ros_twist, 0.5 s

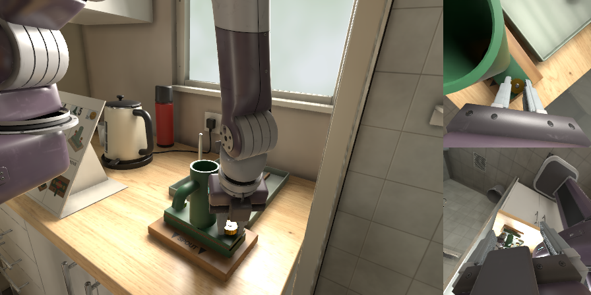R 342 -110 324, 3 43 -90, -80 -53 -28, 94. L 323 385 72, -19 25 -95, 77 64 1, 27. Base. Camera 494 43 375, -47 81 -35, 85 52 6

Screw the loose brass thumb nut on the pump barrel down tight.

right_twist: {linear: {x: 0.001, y: -0.002, z: -0.001}, angular: {x: 0.00, y: 0.00, z: 0.00}}
right_gripper: {position: 0.094}
left_twist: {linear: {x: -0.001, y: 0.004, z: 0.000}, angular: {x: 0.01, y: -0.01, z: 1.97}}
left_gripper: {position: 0.046}
cmd_vel: {linear: {x: 0.000, y: 0.000}, angular: {z: 0.000}}
